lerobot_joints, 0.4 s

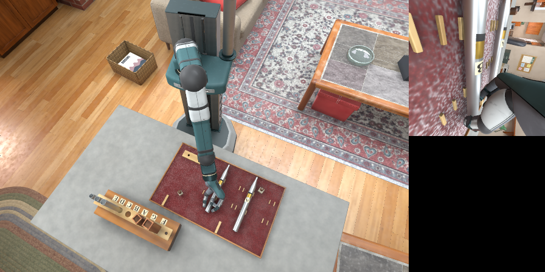R joints -24 56 102 -34 -72, 666 244 20, 75 -29 -59, 27 96 -12, 16, tips 15 25 125, 15 68 125, 6 44 74. Torso joints 700. Base. Camera 861 331 1154, -42 -15 -89, -24 97 -5
{"j1.pos": -24.4, "j2.pos": 55.7, "j3.pos": 101.9, "j4.pos": -34.5, "j5.pos": -72.0, "grip.pos": 16, "thumb_x.pos": 14.6, "thumb_y.pos": 25.2, "thumb_z.pos": 124.6, "index_x.pos": 15.3, "index_y.pos": 67.8, "index_z.pos": 125.0, "middle_x.pos": 6.5, "middle_y.pos": 43.7, "middle_z.pos": 74.1, "t1.pos": 700.3, "forward.pos": 0.0, "left.pos": 0.0, "turn_left.pos": 0.0}

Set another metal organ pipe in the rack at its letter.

{"j1.pos": -24.4, "j2.pos": 55.8, "j3.pos": 101.9, "j4.pos": -34.4, "j5.pos": -72.0, "grip.pos": 7, "thumb_x.pos": 14.7, "thumb_y.pos": 32.2, "thumb_z.pos": 124.7, "index_x.pos": 15.2, "index_y.pos": 62.3, "index_z.pos": 125.3, "middle_x.pos": 6.1, "middle_y.pos": 43.7, "middle_z.pos": 73.7, "t1.pos": 700.2, "forward.pos": -0.1, "left.pos": 0.0, "turn_left.pos": 0.0}
